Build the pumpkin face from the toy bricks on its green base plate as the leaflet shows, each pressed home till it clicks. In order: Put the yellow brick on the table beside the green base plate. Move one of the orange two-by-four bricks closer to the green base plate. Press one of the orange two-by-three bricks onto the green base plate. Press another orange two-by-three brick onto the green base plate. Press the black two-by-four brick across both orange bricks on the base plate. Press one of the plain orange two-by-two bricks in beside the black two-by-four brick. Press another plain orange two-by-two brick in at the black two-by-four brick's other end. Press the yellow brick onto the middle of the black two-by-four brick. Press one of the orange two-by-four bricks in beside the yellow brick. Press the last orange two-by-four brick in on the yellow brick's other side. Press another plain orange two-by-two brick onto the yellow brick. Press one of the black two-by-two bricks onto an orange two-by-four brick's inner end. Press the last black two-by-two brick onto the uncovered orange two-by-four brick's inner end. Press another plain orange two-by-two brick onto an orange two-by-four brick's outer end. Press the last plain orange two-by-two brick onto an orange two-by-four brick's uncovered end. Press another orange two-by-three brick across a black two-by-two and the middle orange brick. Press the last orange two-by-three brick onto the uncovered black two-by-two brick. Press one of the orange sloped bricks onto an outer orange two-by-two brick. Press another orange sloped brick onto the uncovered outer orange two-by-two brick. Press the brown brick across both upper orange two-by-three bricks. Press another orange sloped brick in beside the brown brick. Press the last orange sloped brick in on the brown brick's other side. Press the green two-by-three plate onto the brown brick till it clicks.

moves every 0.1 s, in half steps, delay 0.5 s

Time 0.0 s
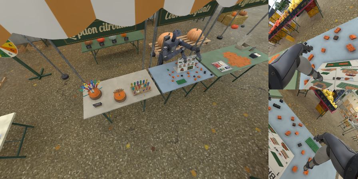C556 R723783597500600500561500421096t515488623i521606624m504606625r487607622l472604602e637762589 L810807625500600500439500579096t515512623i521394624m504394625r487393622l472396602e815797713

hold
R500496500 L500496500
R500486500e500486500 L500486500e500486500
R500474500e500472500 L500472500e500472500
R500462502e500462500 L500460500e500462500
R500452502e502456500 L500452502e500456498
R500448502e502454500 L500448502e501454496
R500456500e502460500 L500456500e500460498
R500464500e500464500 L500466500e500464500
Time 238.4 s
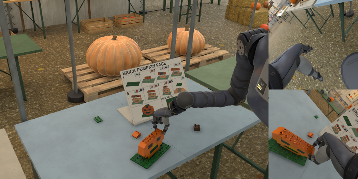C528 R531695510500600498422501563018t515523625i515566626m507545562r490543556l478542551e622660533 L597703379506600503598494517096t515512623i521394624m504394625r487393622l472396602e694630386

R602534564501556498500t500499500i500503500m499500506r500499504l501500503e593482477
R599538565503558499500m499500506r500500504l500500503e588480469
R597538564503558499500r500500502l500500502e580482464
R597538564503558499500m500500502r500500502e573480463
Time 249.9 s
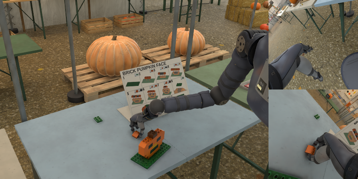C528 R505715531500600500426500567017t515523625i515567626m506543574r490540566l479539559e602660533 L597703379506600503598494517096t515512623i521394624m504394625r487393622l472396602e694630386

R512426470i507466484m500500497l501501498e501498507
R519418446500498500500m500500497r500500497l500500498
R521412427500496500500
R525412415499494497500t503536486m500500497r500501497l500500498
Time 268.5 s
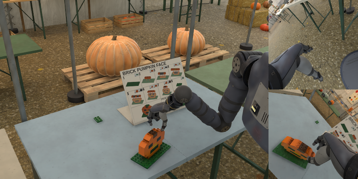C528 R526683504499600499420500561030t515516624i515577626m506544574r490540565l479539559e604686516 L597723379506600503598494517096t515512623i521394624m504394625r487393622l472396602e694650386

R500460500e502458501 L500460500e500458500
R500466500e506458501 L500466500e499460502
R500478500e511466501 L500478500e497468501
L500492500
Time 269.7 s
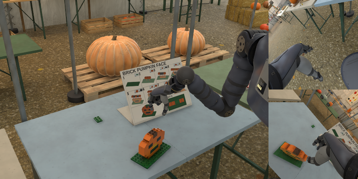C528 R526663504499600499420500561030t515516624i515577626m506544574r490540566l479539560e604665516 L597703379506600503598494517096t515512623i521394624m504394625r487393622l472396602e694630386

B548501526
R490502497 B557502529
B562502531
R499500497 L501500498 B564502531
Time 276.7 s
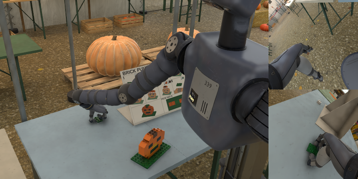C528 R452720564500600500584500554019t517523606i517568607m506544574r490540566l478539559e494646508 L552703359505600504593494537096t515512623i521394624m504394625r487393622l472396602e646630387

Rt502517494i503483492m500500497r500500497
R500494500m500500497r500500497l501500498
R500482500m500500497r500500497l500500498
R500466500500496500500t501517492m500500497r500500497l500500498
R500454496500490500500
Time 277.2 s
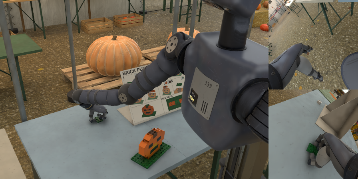C528 R452720564500600500584500554016t517525606i517567607m506544572r490540564l479539557e494646508 L552703359505600504593494537096t515512623i521394624m504394625r487393622l472396602e646630387

R503444474500478500500m500500497r500501497l500501498
R504440447501466498500
R506450421501454498500m500500497l500501498
R506464404500448500500
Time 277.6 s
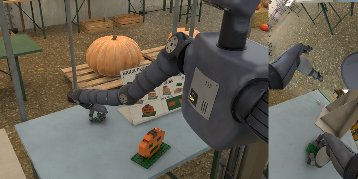C528 R452718564500600500584500555016t518524607i517566607m506544568r490540561l479539555e496648507 L552703359505600504593494537096t515512623i521394624m504394625r487393622l472396602e646630387

R507474398500444500500m500501498r500501499l500501499e582542456
R506478400500444500500e578532468
R506478404500444500500e572524474
R506478407500444500500r499501499e566518480
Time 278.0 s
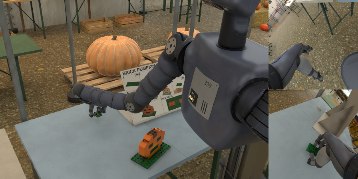C528 R452706557500600500572500570016t518525607i517567608m506544565r490541558l479540552e507657499 L552703359505600504593494537096t515512623i521394624m504394625r487393622l472396602e646630387

R505480409500444500500
R504480411498444499500
R505480413498444499500
R504480415500446500500
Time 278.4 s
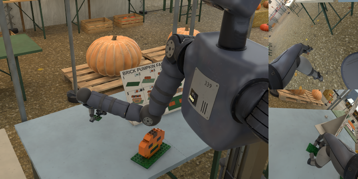C528 R454700536500600500539500592016t518525607i517567608m506545562r490541557l478541551e524664491 L552703359505600504593494537096t515512623i521394624m504394625r487393622l472396602e646630387

R505480413500446500500e542502507
R505478413498444499500e535498524
R503478412499444502500e520492555
R503478412499446502500e505488569
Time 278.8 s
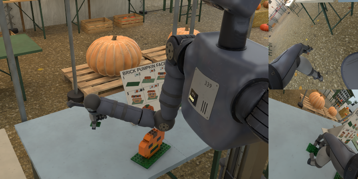C528 R455696517500600500498500600016t518525607i517567608m506545562r490542556l478542551e536667489 L552703359505600504593494537096t515512623i521394624m504394625r487393622l472396602e646630387

R505480409498446499500e497490551
R505478406498444499500e498496515
R503476401498444499500e498502492
R506474396498446499500e488504489
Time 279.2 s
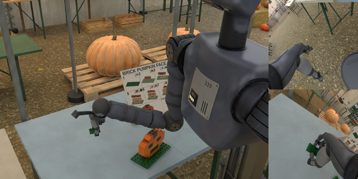C528 R456692500500600501463499593016t518525607i517567608m506545562r490542556l478542551e542667491 L552703359505600504593494537096t515512623i521394624m504394625r487393622l472396602e646630387

R505474397500450500500
R504478408500456500500
R502480423498468499500e469500490
R503484437497482501500e470500488
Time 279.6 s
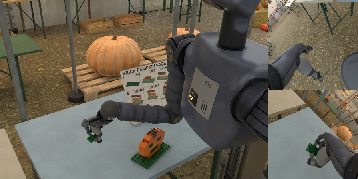C528 R457687481500600501429499570016t518525607i517567608m506545562r490542556l478542551e543665500 L552703359505600504593494537096t515512623i521394624m504394625r487393622l472396602e646630387

R504490461e482500487
hold
R501500498
hold
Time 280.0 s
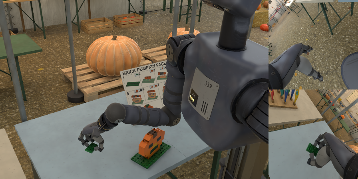C528 R459682458500600501407500537016t518525607i517567608m506545562r490542556l478542551e537666496 L552703359505600504593494537096t515512623i521394624m504394625r487393622l472396602e646630387

hold
hold
B498500498
B490500490
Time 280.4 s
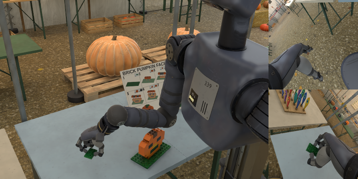C528 R459680451499600500405499533016t518525607i517567608m506545562r490542556l478542551e535666495 L552703359505600504593494537096t515512623i521394624m504394625r487393622l472396602e646630387

Rt499517491i503483492r500501500 B477500476
R505498503500500500500 B463501459
R510496506 L507498504 B451503445
B443504438
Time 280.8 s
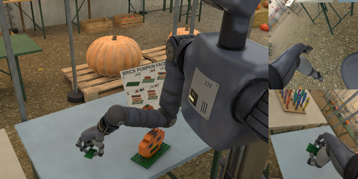C528 R459680451500600500406500533016t518525607i517567608m506545562r490542556l478542551e535666495 L552703359505600504593494537096t515512623i521394624m504394625r487393622l472396602e646630387

R505496503 B439504437
B440504439
B444503443
B453503452
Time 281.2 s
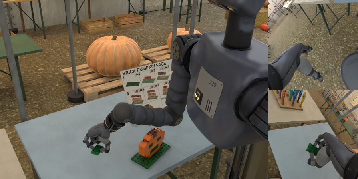C528 R467680459500600500407500538016t517525607i517567608m506545562r490543556l478542551e546666500 L556703363506600504594493532096t515512623i521394624m504394625r487393622l472396602e651630385

B465502465
R494502499 B479501480
R490504497
L494502499
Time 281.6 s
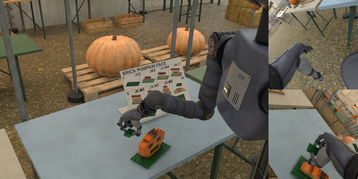C528 R504680488500600500417500556016t516525607i517567609m506545562r490543556l478542551e592666511 L570703375506600502599494512096t515512623i521394624m504394625r487393622l472396602e669630377

hold
hold
L504498500
hold
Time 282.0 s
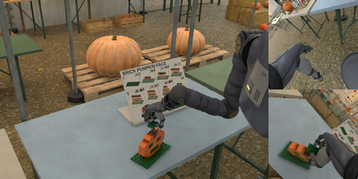C528 R522679498499600500423499563016t516525607i517567609m506545562r490543556l478542551e608666513 L578703379506600502600494503096t515512623i521394624m504394625r487393622l472396602e675630373

hold
hold
Rt502516492i504482490
hold
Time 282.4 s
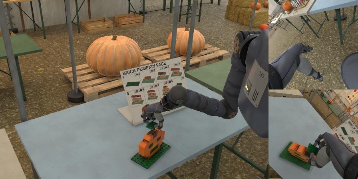C528 R521680497500600500422500563016t516525607i517567609m506545562r490543556l478542551e607666513 L577703379506600502600494504096t515512623i521394624m504394625r487393622l472396602e674630373

hold
R499512497498502503500
R497528496493504508500
R497534496493504508500
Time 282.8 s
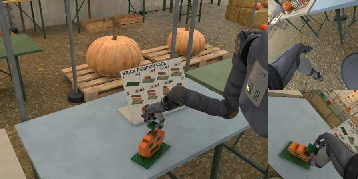C528 R521680497500600500422500563016t516525607i517567609m506545562r490543556l478542551e607666513 L577703379506600502600494504096t515512623i521394624m504394625r487393622l472396602e675630373

R498530499
R500522500
R500516500
R500512500
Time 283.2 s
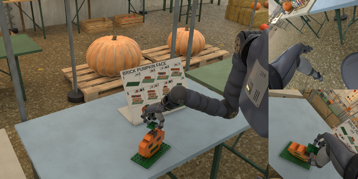C528 R521682497498600499423499564016t517526607i520567609m506545562r490543556l478542551e609666512 L577703379506600502600494504096t515512623i521394624m504394625r487393622l472396602e675630373

R500510500
R502510501
R502514501
R500516500
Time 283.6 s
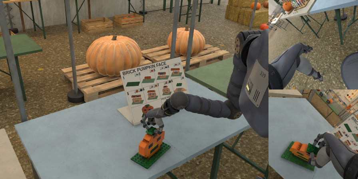C528 R520687496496600497424499565016t517526607i520567609m506545562r490543556l478542551e612666512 L577703379506600502600494504096t515512623i521394624m504394625r487393622l472396602e675630373

R500518500t502516493i500482491
R500518500
hold
Ri503484494
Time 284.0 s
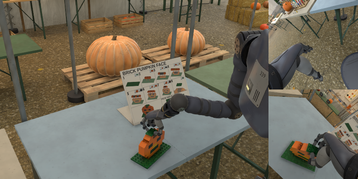C528 R520689496495600497424498565016t517526606i520567608m506545562r490543556l478542551e613666512 L577703379506600502600494504096t515512623i521394624m504394625r487393622l472396602e675630373

R500506500
hold
R500506500
hold
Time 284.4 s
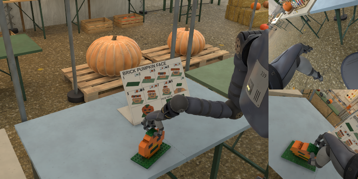C528 R520690496495600497424498565015t517526606i517566606m506545562r490543556l478542551e613666512 L577703379506600502600494504096t515512623i521394624m504394625r487393622l472396602e675630373

hold
R500504500t501510496i501490497
Rt500502500i500498500
R500502500t500499500i500501500
R500500500t500497500i500502500
R500490500t500496500i500503500
R500478500t499494501i499505500m500499502r500499501l500499501
R500470500t499496500i499506501m500499506r500498504l500499504
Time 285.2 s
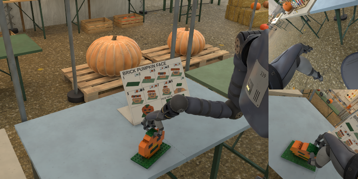C528 R520690496495600497424499565015t517526607i517567607m506545562r490543556l478542551e613666512 L577703379506600502600494504096t515512623i521394624m504394625r487393622l472396602e675630373

R500468500m500498507l500499503
R500466500t500500499m500499507r500499507l501499505
R500468500m500500506l501499504e484500505
R500480500r500500504l501499504
Rr500500502
